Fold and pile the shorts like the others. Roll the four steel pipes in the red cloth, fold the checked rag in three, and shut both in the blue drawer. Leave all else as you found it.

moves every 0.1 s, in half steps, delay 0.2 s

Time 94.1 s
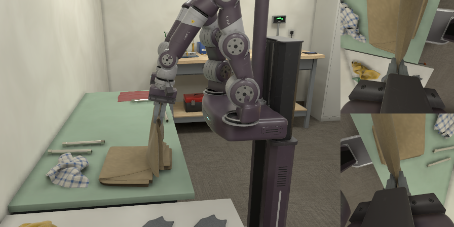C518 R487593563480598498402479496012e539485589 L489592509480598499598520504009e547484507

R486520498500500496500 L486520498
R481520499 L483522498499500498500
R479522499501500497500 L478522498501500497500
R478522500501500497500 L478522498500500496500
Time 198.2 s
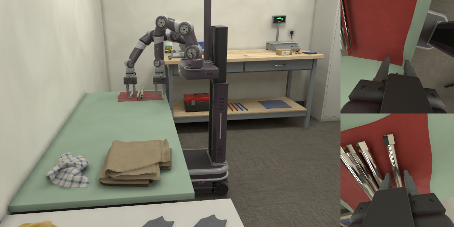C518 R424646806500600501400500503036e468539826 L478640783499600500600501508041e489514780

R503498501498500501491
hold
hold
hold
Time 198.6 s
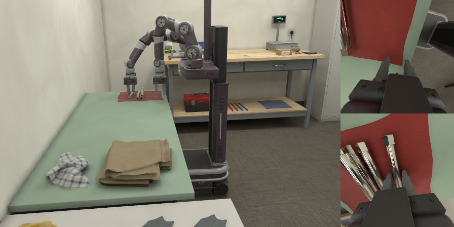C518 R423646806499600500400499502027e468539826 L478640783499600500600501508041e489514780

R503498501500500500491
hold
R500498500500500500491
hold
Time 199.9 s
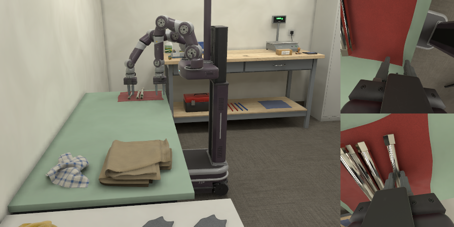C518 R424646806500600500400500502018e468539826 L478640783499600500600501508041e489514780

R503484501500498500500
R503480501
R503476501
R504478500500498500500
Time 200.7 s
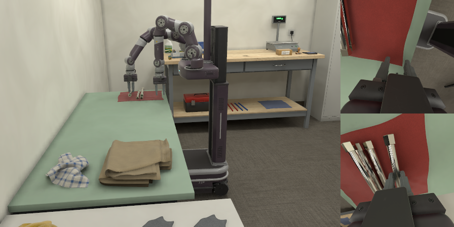C518 R424639806500600500400500501018e470534827 L478640783499600500600501508041e489514780

R510496502
R512496501500498500500
R514498502500496500500
R516498501500496500500
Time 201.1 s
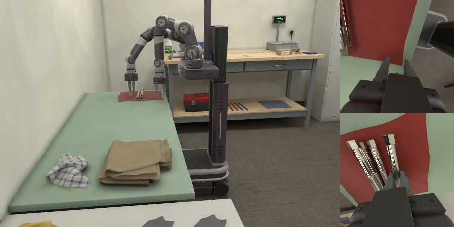C518 R426638806500600500400500499018e470532827 L478640783499600500600501508041e489514780

R519498501
R522498502500498500500
R522498502500496500500
R520498503
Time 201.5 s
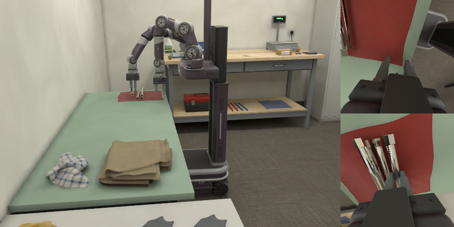C518 R429638806500600500400500497018e472530827 L478640783499600500600501508041e489514780

R520498503500498500500
R516500501500498500500
R514498502
R512498501
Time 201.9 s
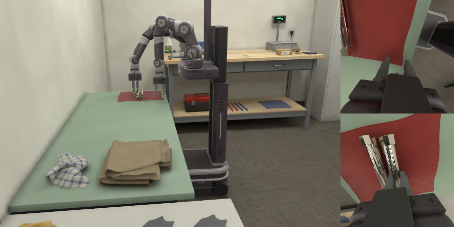C518 R433638806500600500400500495018e473528827 L478640783499600500600501508041e489514780

R509498500
R507500501
R508500503
R508500503
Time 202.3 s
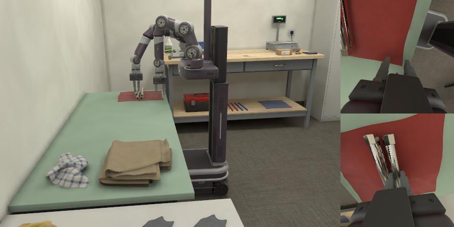C518 R435639806500600500400500495018e474527827 L478640783499600500600501508041e489514780

R505500502
R504500500
R504500500
R503500501
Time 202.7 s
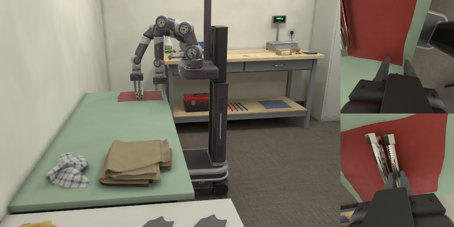C518 R436639807500600500400500495018e475527827 L478640783499600500600501508041e489514780

R501500502
R500500500
R502500499
hold
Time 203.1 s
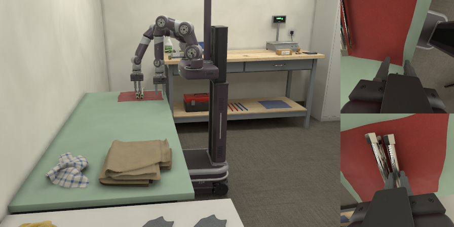C518 R436640807500600500400500495018e474527827 L478640783499600500600501508041e489514780

hold
R501498502
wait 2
R503498501500498500510
hold
R502498499500500500500
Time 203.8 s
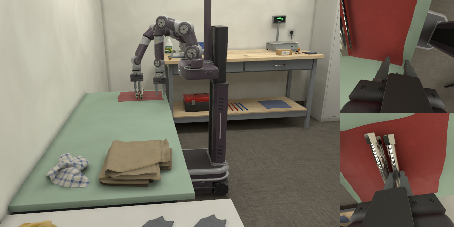C518 R436640807500600500400500494019e474528826 L478640783499600500600501508041e489514780

R500498500
hold
hold
hold
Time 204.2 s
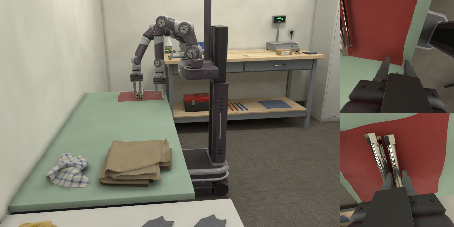C518 R436640806500600500400500494028e474528826 L478640783499600500600501508041e489514780

R503498501500500500494
hold
hold
R501498502500500500503
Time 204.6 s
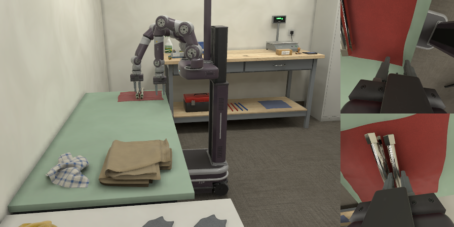C518 R436640806500600500400500494022e474528826 L478640783499600500600501508041e489514780

hold
R500496500
R502494499
R502488499
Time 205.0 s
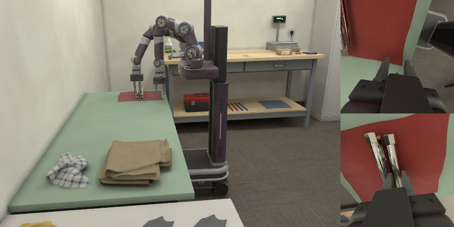C518 R436640807500600500400500494025e474528827 L478640783499600500600501508041e489514780

R503482501
R503478501
R503478501
R501480502
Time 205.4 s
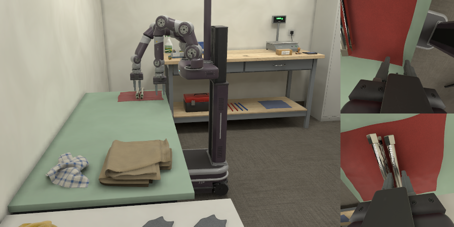C518 R436637806500600500400500494025e475526827 L478640783499600500600501508041e489514780

R501484502
R503492501500500500512
R506496499
R509500500500500500521
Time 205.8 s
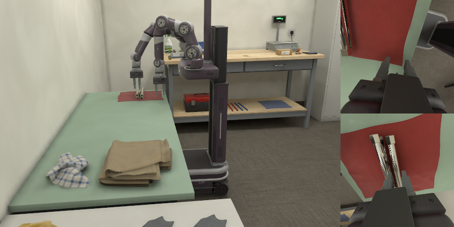C518 R436634807500600500400500494025e476524828 L478640783499600500600501508041e489514780

R512502501
R513502502500500500512
R513502502
R512502501500500500513
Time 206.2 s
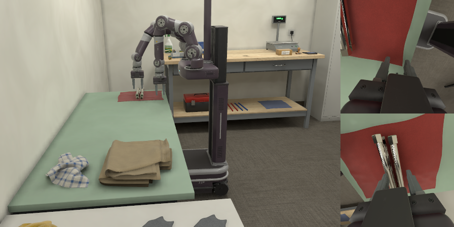C518 R438634806500600500400500494062e477523827 L478640783499600500600501508041e489514780

R511504499
R507506501
R503510501
R501516502
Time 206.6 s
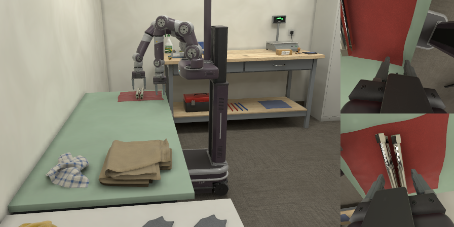C518 R440635806500600500400500494075e477523827 L478640783499600500600501508041e489514780

R503522501
R503524501
R503526501
R500526500
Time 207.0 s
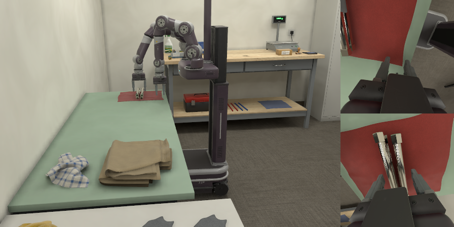C518 R440639807500600500400500494075e476525826 L478640783499600500600501508041e489514780

R500524500
R503518501
R503512501
R501506502
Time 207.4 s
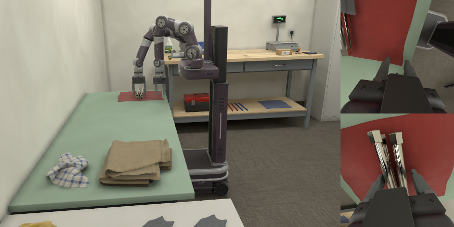C518 R440645807500600500400500494075e474530825 L478640783499600500600501508041e489514780

hold
hold
R502498499500500500496
hold
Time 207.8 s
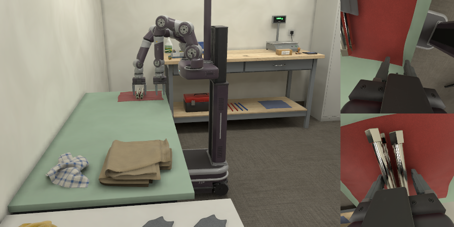C518 R440646807500600500400500494075e474531825 L478640783499600500600501508041e489514780

hold
hold
R501498502501500502496
hold
hold
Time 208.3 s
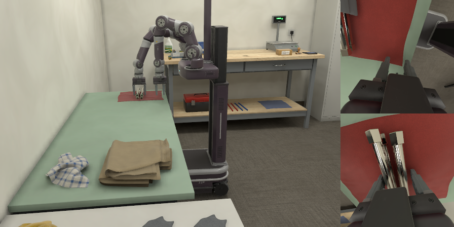C518 R440646807500600500400500494071e474531825 L478640783499600500600501508041e489514780

hold
R502498499500500500496
hold
R501498502498500501496
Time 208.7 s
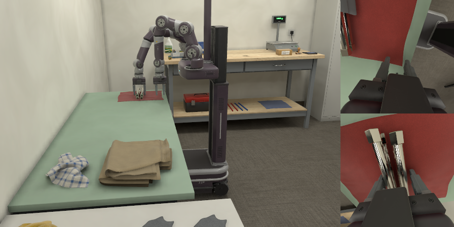C518 R440646807500600501400500494067e474531825 L478640783499600500600501508041e489514780

R501498502
R501498502500500500496
hold
R502500499500500500496
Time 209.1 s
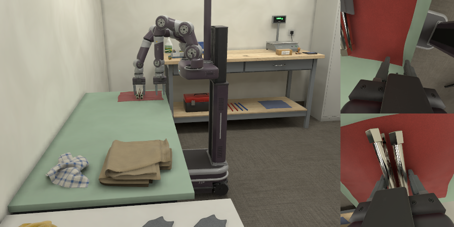C518 R440646807499600500400499494059e474531825 L478640783499600500600501508041e489514780

hold
R500498500500500500495
hold
R501498502500500500496
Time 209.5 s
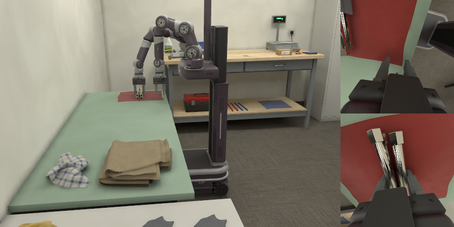C518 R440647806500600500400500494051e474531825 L478640783499600500600501508041e489514780

hold
hold
hold
hold
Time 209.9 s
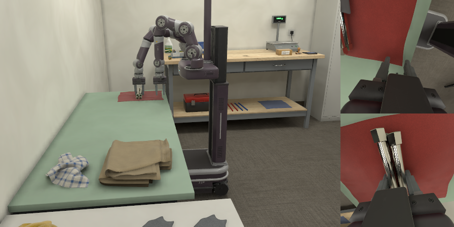C518 R439646807500600500400500494045e474531825 L478640783499600500600501508041e489514780

hold
R502498499500500500505
hold
hold
R501500502
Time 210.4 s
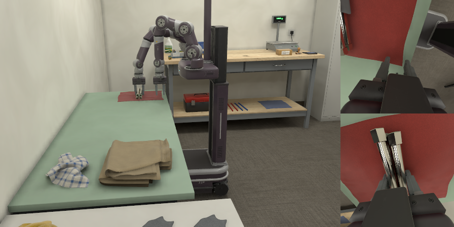C518 R440646806500600500400500494050e474531825 L478640783499600500600501508041e489514780

R501498502500500500506
hold
hold
hold
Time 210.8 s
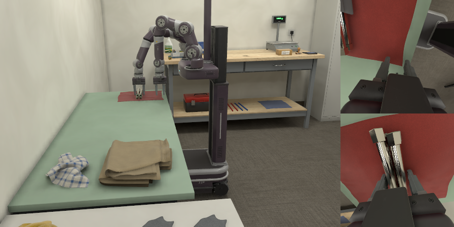C518 R439646807500600500400500494056e474531825 L478640783499600500600501508041e489514780

R503500501498500501507
hold
hold
hold
R502494499
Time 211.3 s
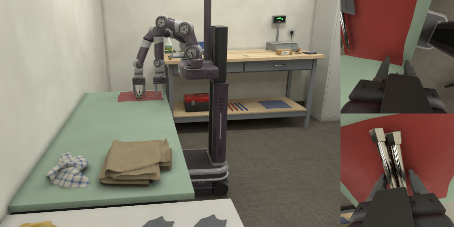C518 R439647807500600500400500494063e474531825 L478640783499600500600501508041e489514780

R502490499
R501484502
R501476502
R503470501
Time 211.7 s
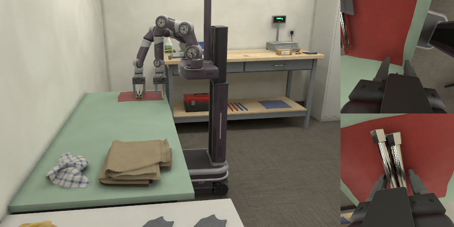C518 R439645806500600500400500494063e474531825 L478640783499600500600501508041e489514780

R503464501
R503460501
R501460502
R504464503
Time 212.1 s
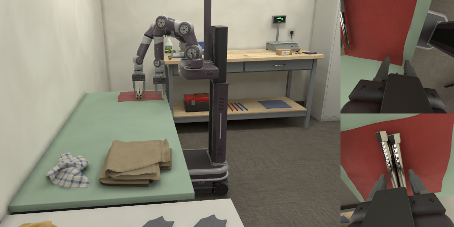C518 R439639807500600500400500494063e476526826 L478640783499600500600501508041e489514780

R504468503
R501474502
R501480502
R505488504502500499496
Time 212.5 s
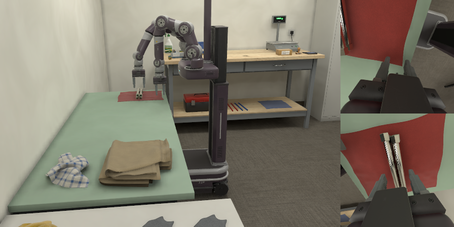C518 R440631807500600500400500494063e479521828 L478640783499600500600501508041e489514780

R508494507
R514500513500500500495
R522502520
R530502527500500500496
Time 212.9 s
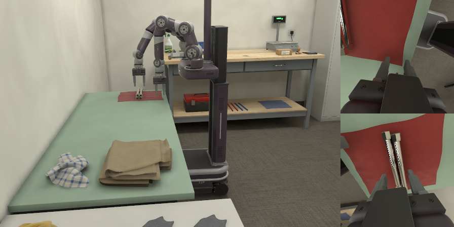C518 R441629808500600500400500494056e480519829 L478640783499600500600501508041e489514780

R535502532
R539502536500498500497
R543504539
R545506542500498500497
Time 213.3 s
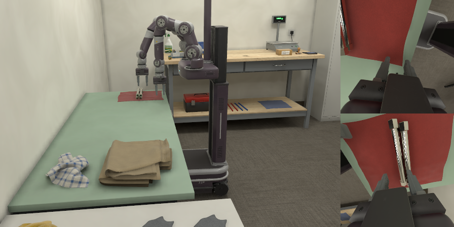C518 R447630814500600500400500494049e482516831 L478640783499600500600501508041e489514780

R546506544
R548506545502498499497
R548508545
R546508541500500500497 L502500499500500500497
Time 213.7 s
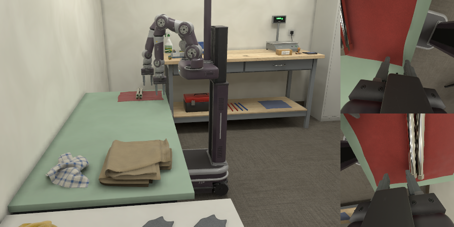C518 R456632823500600500400500492043e485512835 L478640783499600500600501508041e489514780

R545508538500500500500 L501502497
R541508535502498499497 L501502497
R535508532 L501502497
R529508525500500500497 L502502495
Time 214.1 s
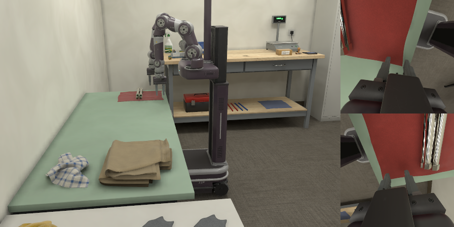C518 R466634831500600500400500492037e487510839 L478640783500600500600500508038e489514780

R524510519 L502504495
R518512513 L502506495499500498500
R514514509 L500506496
R510518506 L501504497500498500497
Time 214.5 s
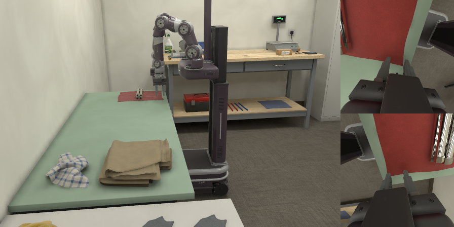C518 R472636836500600500400500491034e487511841 L478641782500600500600500508038e488515779

R510522506 L503504496
R509524504 L503506496500500500500
R506524503 L503506496
R506522503e497522499 L501504497e497504499
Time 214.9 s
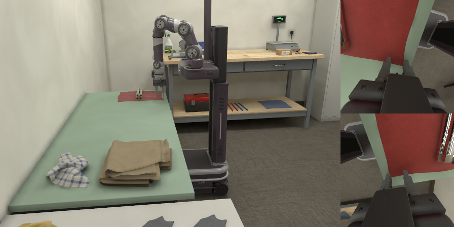C518 R474640837500600500400500491034e485514841 L478643781500600500600500509035e487517778

R504520503 L501504497
R503514501 L502506499
R503510501 L500506500
R503508501 L503506501
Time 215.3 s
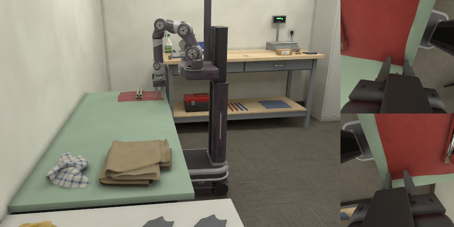C518 R474645838500600500400500491034e484518841 L478644780501600500600499509035e487518778

R502508499 L503506501
R502508499 L502508499
R502506499 L502506499
R500504500 L503504501
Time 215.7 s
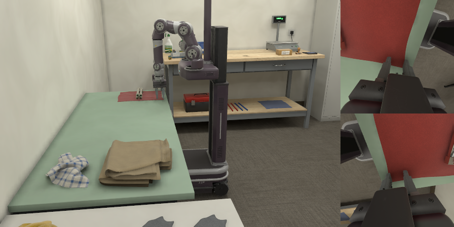C518 R475647838500600500400500491034e482521840 L478646780500600500600500509035e487520778

L501504502
hold
hold
L502500499500500500497
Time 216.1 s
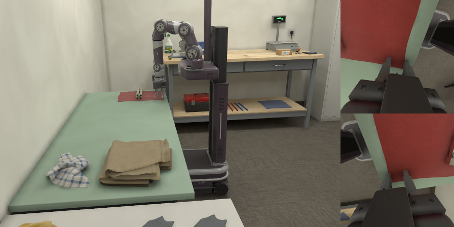C518 R475648838500600500400500491034e482521840 L478647780501600500600500509035e487521778

hold
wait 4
L500502500
L500504500500500500503
hold
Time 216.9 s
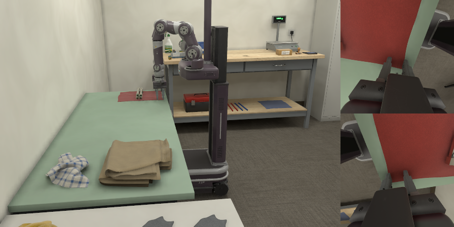C518 R475648838500600500400500491034e482521840 L478647780500600500600500509032e487521778

hold
L500504500500500500497
hold
hold
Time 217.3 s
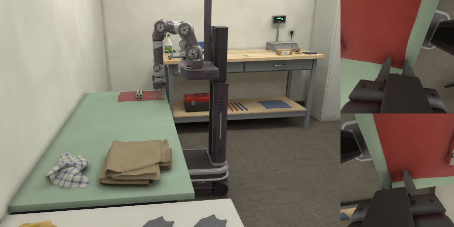C518 R475648838500600500400500491034e482521840 L478647780500600500600500509035e487522778

R498504501501500502493 L500504500500500500496
R496504500500500500490 L497504499500500500490
R493502499500500500494 L496504500
R493504499501500502491 L495504498499500498494
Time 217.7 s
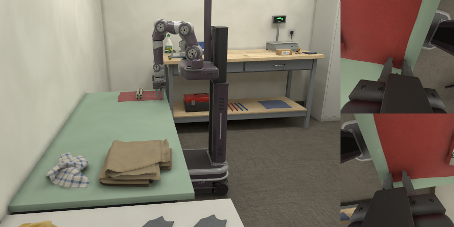C518 R474648838500600500400500491025e482521840 L478647780500600500600500509022e487522778

R493504499 L495504498
R495504498501500502495 L495504498502500499495
R495502498 L493504499
R493502499500500500496 L495504498500500500497
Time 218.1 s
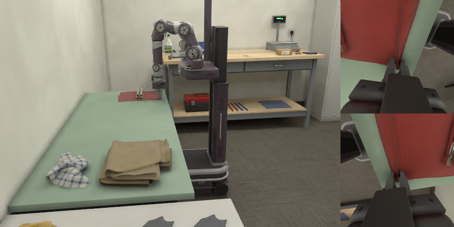C518 R473648838500600500400500491012e481522840 L476647780500600499600500509011e487522778

R493504499 L495506498
R493504499 L495504498
L495504498
hold
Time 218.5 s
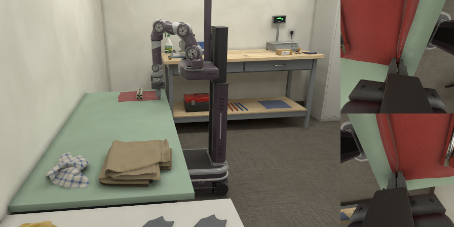C518 R472648838500600500400500491007e479522840 L475647780500600500600500509008e484522778

hold
hold
hold
hold
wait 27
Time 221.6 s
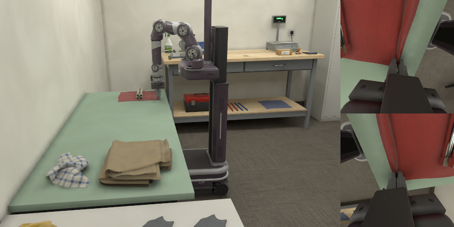C518 R471648838500600500400500491007e479522840 L475647780500600500600500509008e484522778

hold
hold
hold
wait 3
R500502500500500500495
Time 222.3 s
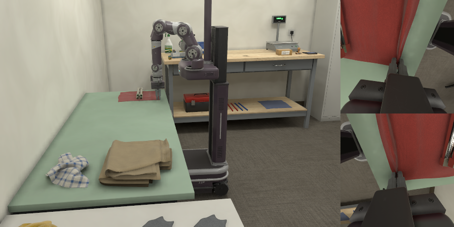C518 R471648838500600500400500491006e479522840 L475647780500600500600500509008e484522778

hold
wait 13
R498500501 L499500498
R498494501 L497496499
R496486500 L493488499
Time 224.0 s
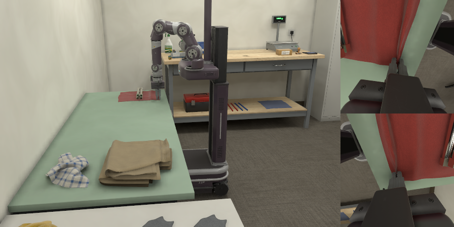C518 R471648838500600500400500491003e479522840 L475647780500600500600500509008e484522778

R496478500 L491478500
R497474499 L493474499
R497472499 L491472500
R493472499 L488472499
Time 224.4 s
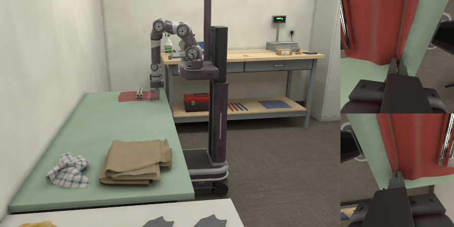C518 R470645838500600500400500491003e480519841 L473645780500600499600500509008e485519777

R490472498 L488472499
R490474498 L487474500
R490474498 L486474498
R487474500 L484474499
